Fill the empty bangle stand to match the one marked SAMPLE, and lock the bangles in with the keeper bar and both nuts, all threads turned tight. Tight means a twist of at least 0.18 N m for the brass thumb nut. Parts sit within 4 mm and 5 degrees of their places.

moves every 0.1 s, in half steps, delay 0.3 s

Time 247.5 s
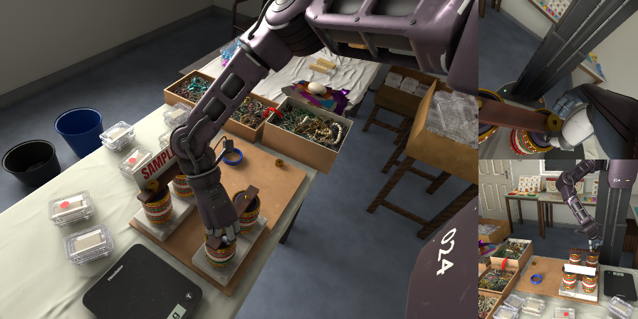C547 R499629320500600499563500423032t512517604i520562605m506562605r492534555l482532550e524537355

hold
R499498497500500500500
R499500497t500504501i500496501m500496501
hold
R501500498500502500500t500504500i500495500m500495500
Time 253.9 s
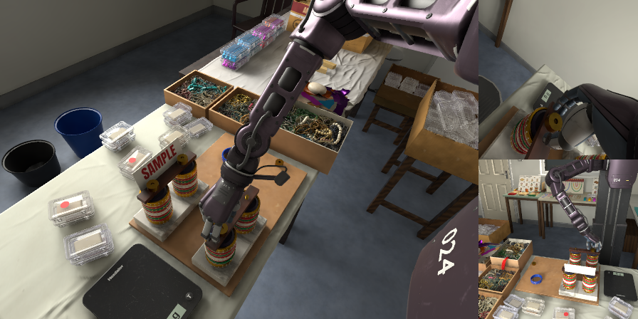C547 R499630320499600500441499419039t512514604i520565605m505565606r492534554l482533549e543533364

R501466498
R501464498
R502470497501502498500
R500482496
hold
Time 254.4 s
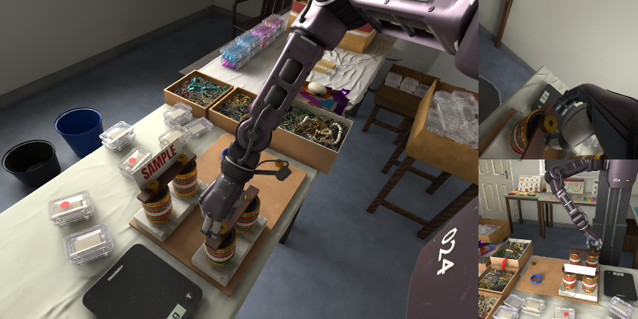C547 R499625320499600500441499419039t512514604i520565605m505565606r492534555l482532550e543529365

hold
hold
hold
hold
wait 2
Re500500500
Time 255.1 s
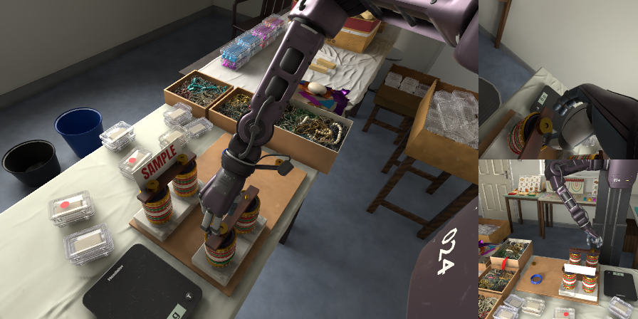C547 R500622320500600500440500420039t512514604i520565605m505565606r492534555l482532550e541525365

Re496494500
hold
R499498497499506502500
R498498499499524502500e512504503
R501500498500542500500e525510506
R501500498501548498500
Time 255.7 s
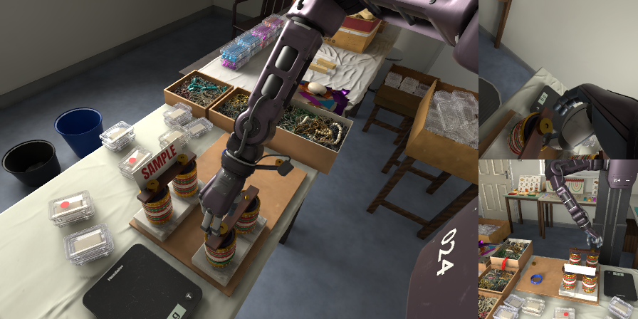C547 R500622320500600500440500420039t512514604i520565605m505565606r492534555l482532550e540524365

R503500499501548498500e541526506
R511498513503542502500
R524498541506532501500e574514510
R537498565511528502500e593506510
R548498583513530501500e605500505
